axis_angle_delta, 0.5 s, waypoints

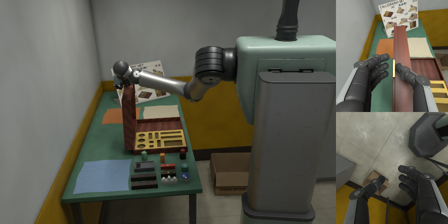R 470 -246 133, 0 0 -100, -77 64 0, 30, tips 0 -25 145, 23 23 147, 0 23 146, -23 23 146. L 520 697 348, 77 22 -61, 16 -98 -15, 14, tips 0 16 145, 23 -15 146, 0 -15 147, -23 -14 146. Base. Camera -906 260 858, 90 12 -42, 12 -99 -4

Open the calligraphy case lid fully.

right position: 0.0 0.1 0.0; gripper: 3.0; thumb: 0.0 0.0 0.0; index: 0.0 0.0 -0.1; middle: 0.0 0.0 0.0; ring: 0.0 -0.1 -0.1
left position: -1.1 5.4 -1.2; rotation: -0.94 -0.32 0.11 8.9; gripper: 1.4; thumb: 0.0 0.1 0.0; index: 0.0 0.0 0.0; middle: 0.0 0.0 0.0; ring: 0.0 0.0 0.0
base: 0.0 0.0 0.0
